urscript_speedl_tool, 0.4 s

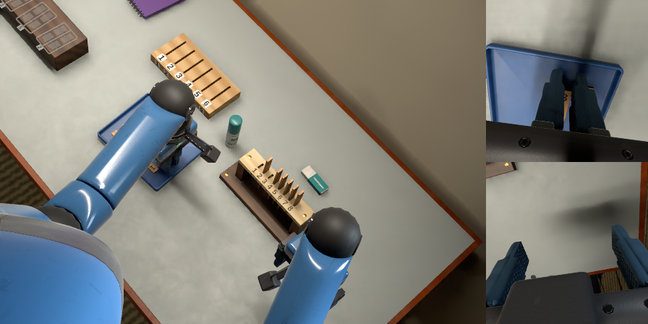R 242 1193 384, 0 100 0, 63 0 -78, 94. L 14 1325 661, 0 100 0, -69 0 -72, 13. Camera 2132, 11 89 45, 99 -12 0

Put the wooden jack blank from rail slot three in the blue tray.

speedl(in_tool([0.000, 0.000, 0.000, 0.00, 0.00, 0.00]), a=5) # right
rq_move(0) # right
speedl(in_tool([0.000, 0.000, 0.012, -0.01, -0.01, 0.00]), a=5) # left
rq_move(181) # left
